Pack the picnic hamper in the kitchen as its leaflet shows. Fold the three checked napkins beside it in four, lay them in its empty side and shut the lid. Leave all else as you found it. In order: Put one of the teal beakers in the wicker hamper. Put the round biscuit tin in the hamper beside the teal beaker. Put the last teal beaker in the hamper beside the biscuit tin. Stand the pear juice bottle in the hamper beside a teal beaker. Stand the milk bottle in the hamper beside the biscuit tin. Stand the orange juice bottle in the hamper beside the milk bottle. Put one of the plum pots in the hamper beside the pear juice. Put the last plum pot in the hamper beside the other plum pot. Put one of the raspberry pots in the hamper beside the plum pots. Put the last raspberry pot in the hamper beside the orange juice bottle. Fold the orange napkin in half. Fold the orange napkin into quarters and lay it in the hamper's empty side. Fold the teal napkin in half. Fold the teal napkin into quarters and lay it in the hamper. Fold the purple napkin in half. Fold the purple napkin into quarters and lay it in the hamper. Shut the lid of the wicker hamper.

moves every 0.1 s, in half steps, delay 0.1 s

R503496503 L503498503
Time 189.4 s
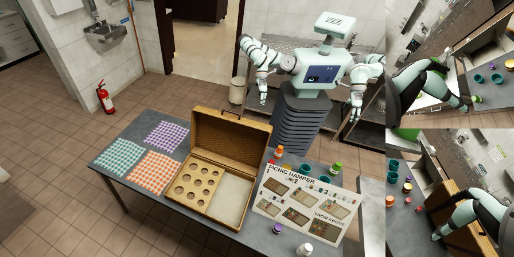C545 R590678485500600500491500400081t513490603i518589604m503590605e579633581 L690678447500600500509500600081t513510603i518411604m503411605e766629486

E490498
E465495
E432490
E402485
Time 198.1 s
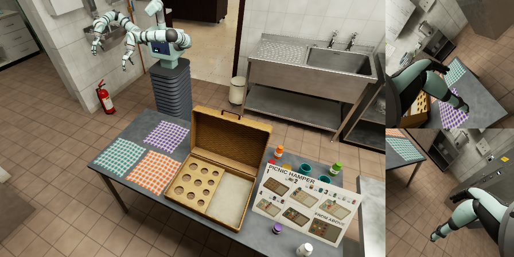C545 R295678668500600500455500411081t513490603i518589604m503590605e320633761 L375678596500600500544500590081t513510603i518411604m503411605e459629605

E645517
E631515
E607512
E576509
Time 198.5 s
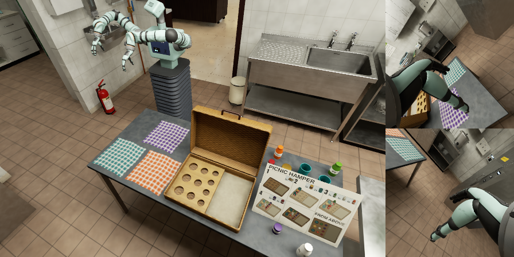C545 R295678668500600500455500411081t513490603i518589604m503590605e320633761 L375678597500600500544500590081t513510603i518411604m503411605e460629605

hold
hold
hold
hold
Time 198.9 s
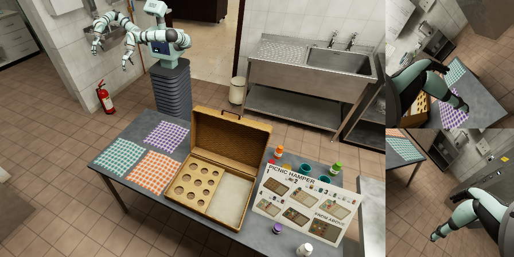C545 R295678668500600500455500411081t513490603i518589604m503590605e320633761 L375678596500600500544500590081t513510603i518411604m503411605e459629605

hold
hold
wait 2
B500497504
B500492511
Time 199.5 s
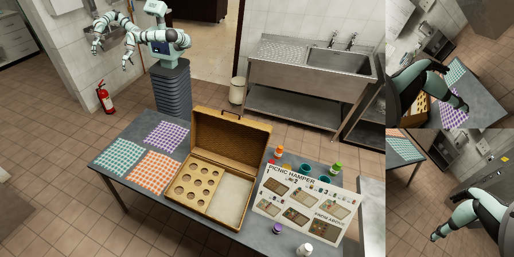C545 R295678667500600500455500410081t513490603i518589604m503590605e320633761 L375678596500600500544500590081t513510603i518411604m503411605e459629605

B500486518
B499481524
B499477530
B500472537
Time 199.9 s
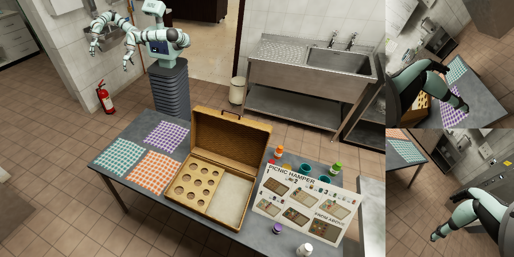C545 R292678662500600500461500408081t513490603i518589604m503590605e312633758 L376678596500600500539500592081t513510603i518411604m503411605e459629609

B500468543
B500464548
B501459554
B501455559
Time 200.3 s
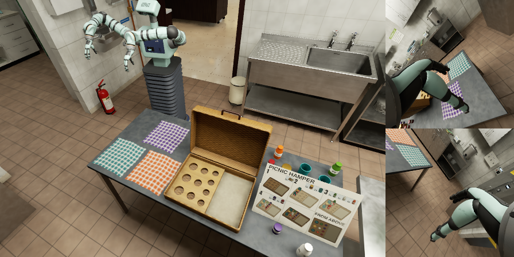C545 R286678650500600500474500403081t513490603i518589604m503590605e293633748 L378678596500600500525500597081t513510603i518411604m503411605e459629620

B500452563
B501449567
B502446571
B501444574
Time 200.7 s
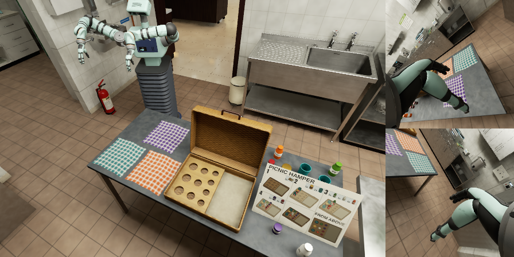C545 R279678630500600500494500400081t513490603i518589604m503590605e267633729 L380677596500600500506500600081t513510603i518411604m503411605e455629635

B501442577
B502440579
B502439581
B502438583
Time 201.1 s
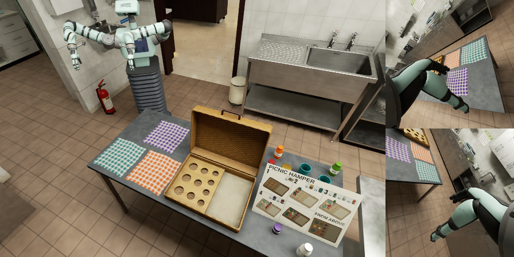C545 R276678606500600500518500402081t513490603i518589604m503590605e242633699 L383678597500600500481500598081t513510603i518411604m503411605e447629652

B502438582
B502437582
B503438581
B503439581
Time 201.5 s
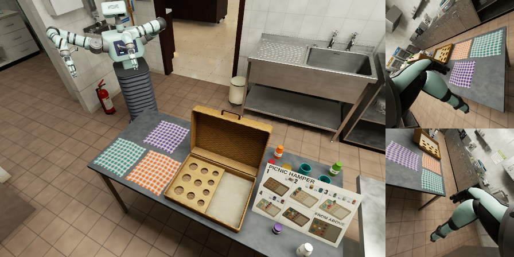C545 R280678580500600500543500410081t513490603i518589604m503590605e224633661 L385677598500600500457500590081t513510603i518411604m503411605e433629668

B502440579
B501442577
B501444574
B502446571
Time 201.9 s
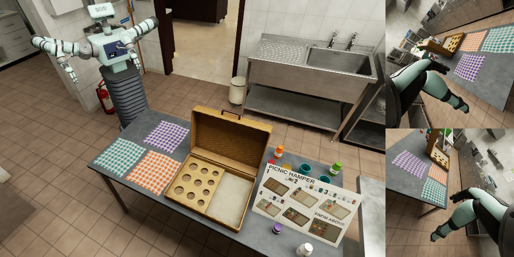C545 R290678557500600500563500423081t513490603i518589604m503590605e215633621 L387678600500600500436500577081t513510603i518411604m503411605e417629680

B502449568
B501452563
B500455558
B500459554
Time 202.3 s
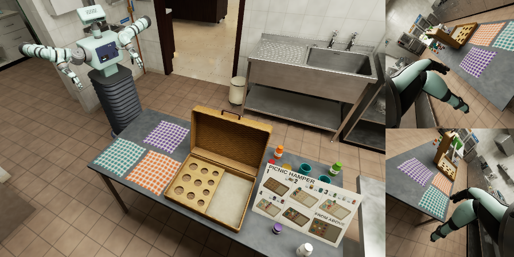C545 R303678539500600500578500437081t513490603i518589604m503590605e216633587 L389678602500600500422500563081t513510603i518411604m503411605e401629686

B500464549
B500468543
B500472537
B500476531
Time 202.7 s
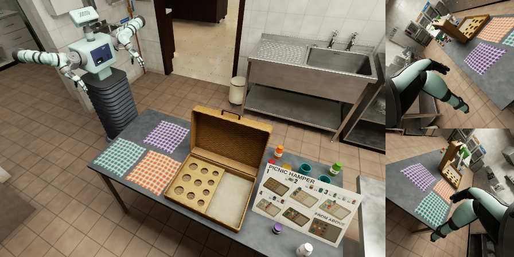C545 R313678529500600500586500449081t513490603i518589604m503590605e222633562 L390678604500600500414500551081t513510603i518411604m503411605e389629689

B500481524
B500487518
B500492511
B500496505
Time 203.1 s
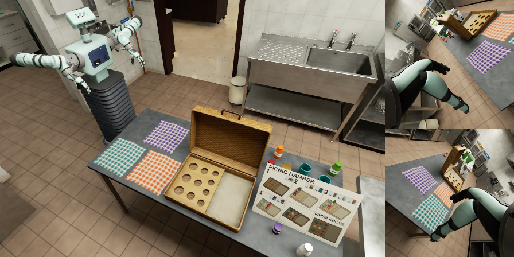C545 R319678524500600500589500455081t513490603i518589604m503590605e226633550 L390678604500600500410500544081t513510603i518411604m503411605e383629690

B500497501
B500493499
B500486499
B500480500
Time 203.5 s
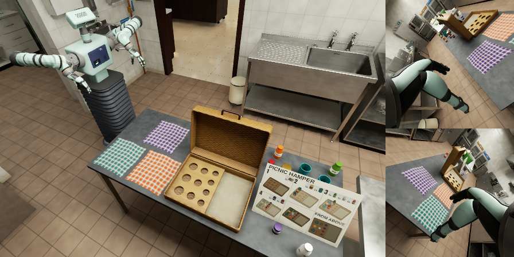C545 R319677524500600500590500456081t513490603i518589604m503590605e225633547 L390678604500600500410500544081t513510603i518411604m503411605e381629688

B500475500
B500469500
B500463500
B500458500
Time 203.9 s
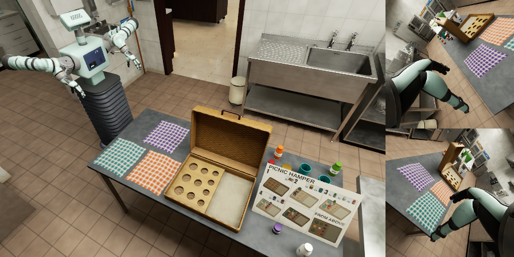C545 R313678512500600500590500456081t513490603i518589604m503590605e221633537 L384678591500600500410500544081t513510603i518411604m503411605e376629678

B500454500
B500450500
B500446500
B500442500
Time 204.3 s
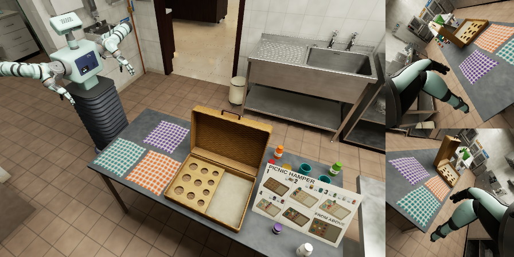C545 R305678496500600500590500456081t513490603i518589604m503590605e212633519 L376678575500600500410500544081t513510603i518411604m503411605e367629659

B500439500
B500436500
B500434500
B500433500
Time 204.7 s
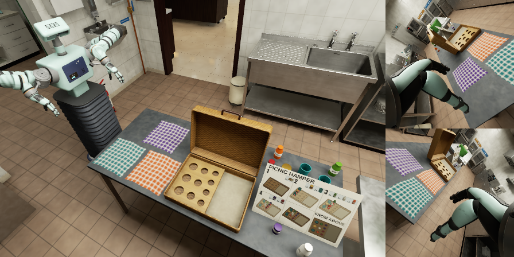C545 R292678468500600500590500456081t513490603i518589604m503590605e200633495 L363678547500600500410500544081t513510603i518411604m503411605e355629635

B500432500
B500431499
B500432499
B500432500
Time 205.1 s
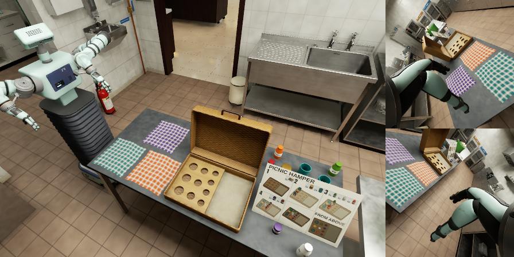C545 R278678440500600500590500456081t513490603i518589604m503590605e186633468 L349678520500600500410500544081t513510603i518411604m503411605e342629608

B500433500
B500435500
B500438500
B500440500
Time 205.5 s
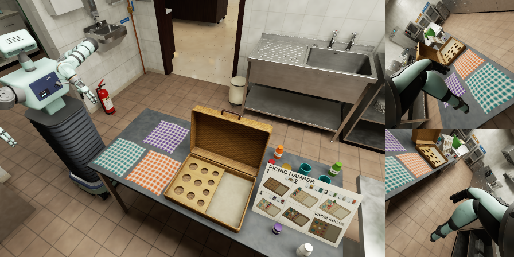C545 R265678414500600500590500456081t513490603i518589604m503590605e173633441 L336678493500600500410500544081t513510603i518411604m503411605e329629581

B500443500
B500447500
B500451500
B500455500
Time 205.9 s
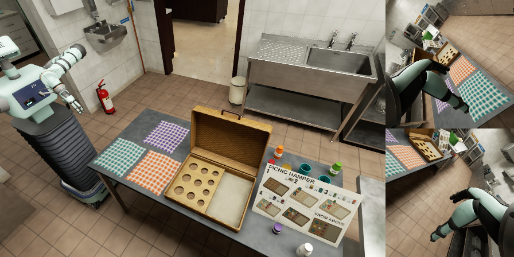C545 R254678391500600500590500456081t513490603i518589604m503590605e162633418 L325678471500600500410500544081t513510603i518411604m503411605e318629559

B500460500
B500466500
B500471500
B500476500
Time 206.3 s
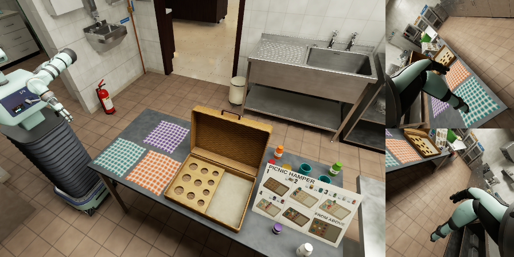C545 R246678376500600500590500456081t513490603i518589604m503590605e154633402 L317678455500600500410500544081t513510603i518411604m503411605e310629543

B500482500
B500488500
B500494500
hold
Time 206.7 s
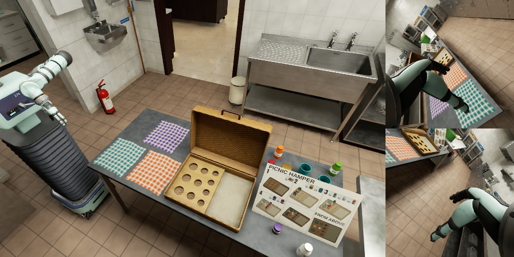C545 R243678370500600500590500456081t513490603i518589604m503590605e150633394 L314678449500600500410500544081t513510603i518411604m503411605e306629535

hold
hold
hold
hold
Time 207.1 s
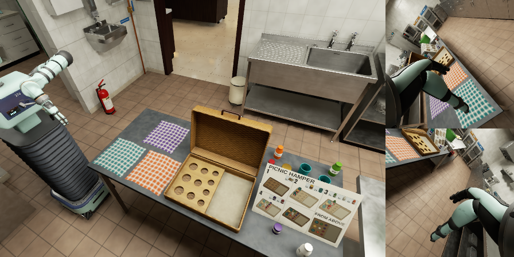C545 R244678370500600500590500456081t513490603i518589604m503590605e150633394 L315678450500600500410500544081t513510603i518411604m503411605e306629535

hold
B500497504
B500492510
B500487517
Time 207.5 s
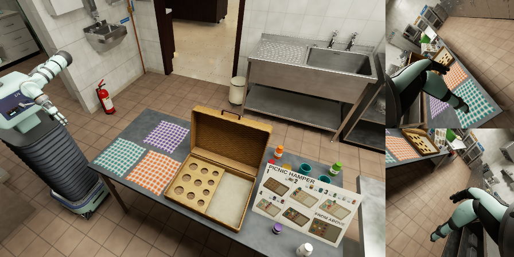C545 R244678370500600500590500456081t513490603i518589604m503590605e150633393 L314678450500600500410500543081t513510603i518411604m503411605e305629534

B500481524
B501476530
B501471536
B501467542
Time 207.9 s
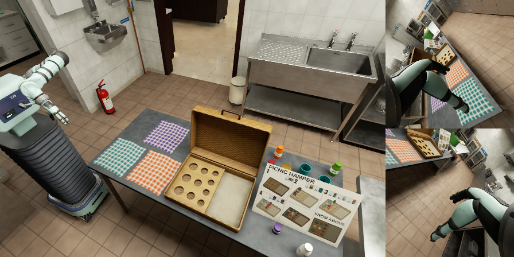C545 R251678365500600500593500464081t513490603i518589604m503590605e155633382 L315678451500600500407500536081t513510603i518411604m503411605e300629534

B501463548
B502458554
B502454559
B502450563
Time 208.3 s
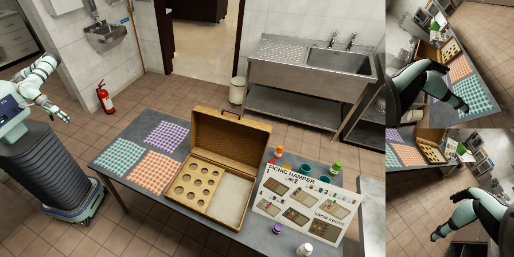C545 R266677357500600500598500479081t513490603i518589604m503590605e167633361 L315678452500600500402500521081t513510603i518411604m503411605e288629532

B503447567
B504445571
B504442574
B504440577
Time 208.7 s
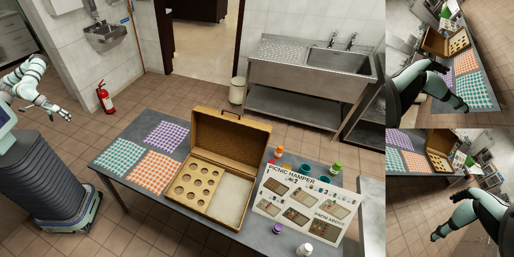C545 R284678351500600500600500497081t513490603i518589604m503590605e190633333 L316678453500600500400500503081t513510603i518411604m503411605e273629526

B504438579
B504437581
B504436582
B504435582
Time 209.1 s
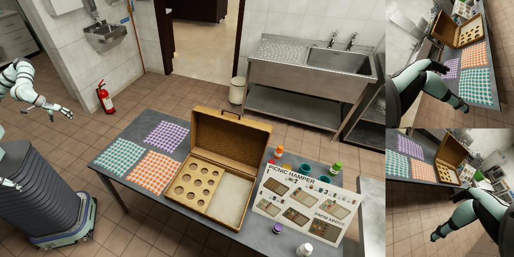C545 R314678349500600500597500525081t513490603i518589604m503590605e223633309 L316678455500600500403500475081t513510603i518411604m503411605e257629516

B505436582
B505436582
B504437581
B504438579
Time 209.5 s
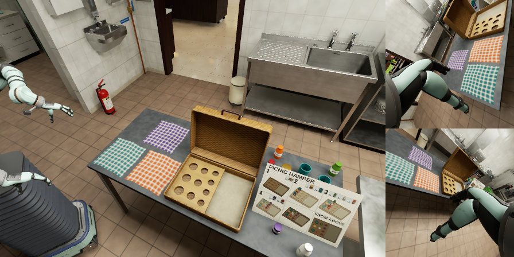C545 R341678353500600500588500548081t513490603i518589604m503590605e263633292 L316677457500600500413500451081t513510603i518411604m503411605e243629501

B504440576
B504443574
B503445571
B503448566
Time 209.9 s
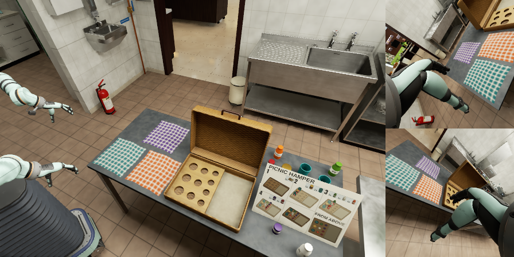C545 R361678363500600500576500565081t513490603i518589604m503590605e303633286 L315678459500600500425500434081t513510603i518411604m503411605e234629484

B503451562
B502455558
B501459553
B501463547
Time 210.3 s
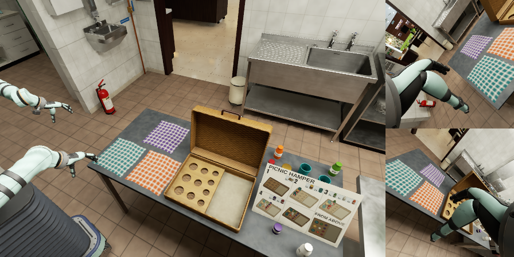C545 R380678377500600500560500580081t513490603i518589604m503590605e336633289 L315678460500600500441500420081t513510603i518411604m503411605e229629469

B501467541
B501472535
B501477530
B501482523
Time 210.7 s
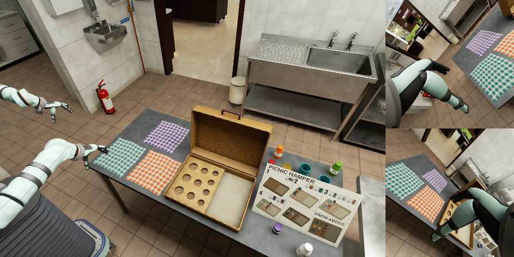C545 R389678386500600500549500587081t513490603i518589604m503590605e358633293 L314678461500600500451500413081t513510603i518411604m503411605e228629459

B500488516
B500493509
hold
B500497500
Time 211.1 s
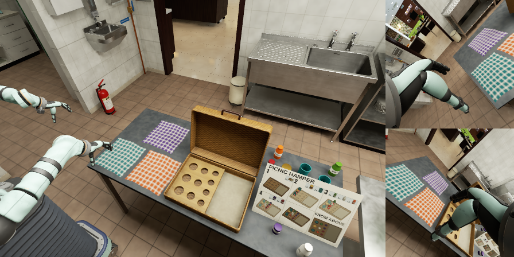C545 R392678390500600500546500589081t513490603i518589604m503590605e366633296 L313678462500600500455500411081t513510603i518411604m503411605e228629454

B500494500
B500490500
B500485500
B500481500
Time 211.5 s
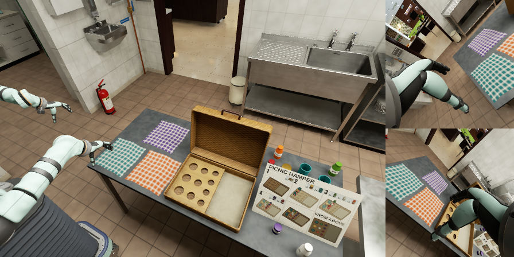C545 R394677389500600500546500589081t513490603i518589604m503590605e369633295 L315678461500600500455500411081t513510603i518411604m503411605e231629453

B500477500
B500473500
B500470500
B500466500
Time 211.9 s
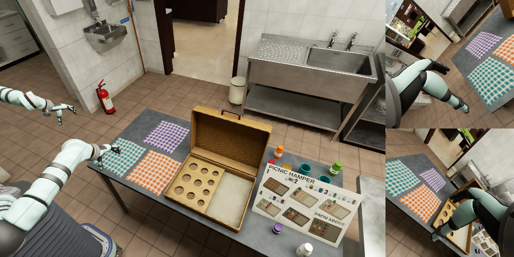C545 R403678384500600500546500589081t513490603i518589604m503590605e378633291 L324678456500600500455500411081t513510603i518411604m503411605e240629448

B500463500
B500459499
B500455499
B500452500
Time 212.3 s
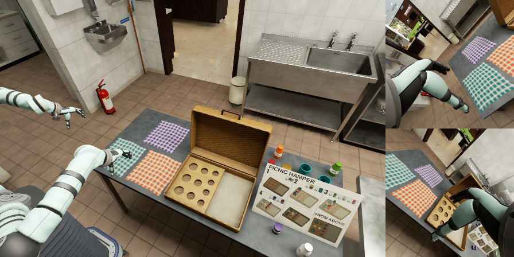C545 R417678377500600500546500589081t513490603i518589604m503590605e392633283 L339678449500600500455500411081t513510603i518411604m503411605e254629441

B500450500
B500447500
B500444500
B500442500
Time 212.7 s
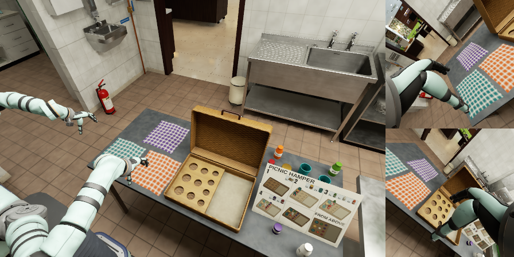C545 R440678365500600500546500589081t513490603i518589604m503590605e412633273 L362678437500600500455500411081t513510603i518411604m503411605e274629431

B500440500
B500437500
B500436500
B500435499
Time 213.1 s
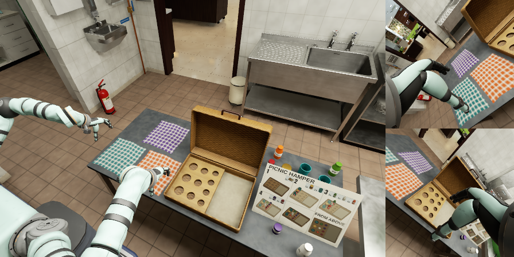C545 R465678352500600500546500589081t513490603i518589604m503590605e436633261 L386678424500600500455500411081t513510603i518411604m503411605e298629418

B500432499
B500431500
B500431500
B500430500
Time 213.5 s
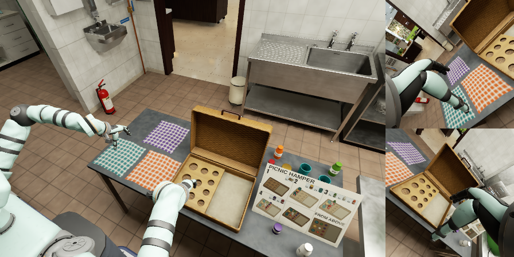C545 R492678338500600500546500589081t513490603i518589604m503590605e463633247 L414678410500600500454500411081t513510603i518411604m503411605e325629405

B500430500
B500430500
B500430500
B500429500
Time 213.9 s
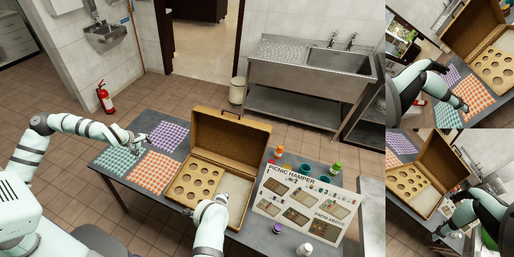C545 R520678324500600500546500589081t513490603i518589604m503590605e491633233 L442678396500600500454500411081t513510603i518411604m503411605e353629391

B500430499
B500431499
B500432500
B500433500
